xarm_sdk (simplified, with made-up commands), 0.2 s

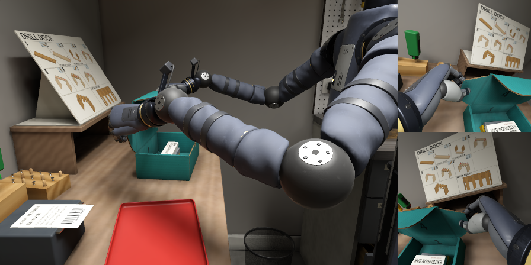R 689 -176 150, 18 81 -56, 98 -13 13, 0, tips 16 40 124, 21 54 125, 5 53 126, -13 53 121, -27 50 109. L 662 144 151, 31 -77 -56, -95 -29 -14, 0, tips 16 -40 124, 21 -54 125, 4 -54 125, -12 -54 121, -28 -51 109. Base. Camera 333 835 339, 19 -94 -27, -98 -20 0
right.set_servo_cartesian([688.5, -176.2, 150.4, 166.5, -55.0, 93.6])
right.set_gripper_position(0)
right.move_thumb(15.6, 40.3, 124.4)
right.move_index(21.2, 54.0, 125.0)
right.move_middle(4.5, 53.4, 125.9)
right.move_ring(-13.0, 52.6, 121.4)
right.move_little(-27.4, 50.5, 109.0)
left.set_servo_cartesian([662.1, 144.2, 150.8, -166.3, -54.9, -84.4])
left.set_gripper_position(0)
left.move_thumb(15.5, -40.5, 123.7)
left.move_index(20.8, -54.2, 125.1)
left.move_middle(3.6, -54.1, 125.1)
left.move_ring(-12.1, -54.0, 121.4)
left.move_little(-27.6, -51.0, 109.4)
base.move(0.0, 0.0, 0.0)

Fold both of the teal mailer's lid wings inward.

right.set_servo_cartesian([687.4, -175.6, 150.7, 167.1, -55.0, 92.1])
right.move_thumb(16.3, 55.4, 118.8)
right.move_index(20.7, 47.7, 122.5)
right.move_middle(4.6, 47.8, 123.3)
right.move_ring(-12.3, 50.7, 120.5)
right.move_little(-27.4, 50.6, 109.0)
left.set_servo_cartesian([661.3, 144.0, 151.0, -166.6, -55.1, -83.6])
left.set_gripper_position(1)
left.move_thumb(17.0, -53.4, 118.8)
left.move_index(20.1, -47.1, 122.8)
left.move_middle(4.2, -50.5, 123.5)
left.move_ring(-11.8, -52.2, 120.6)
left.move_little(-27.7, -50.9, 109.4)
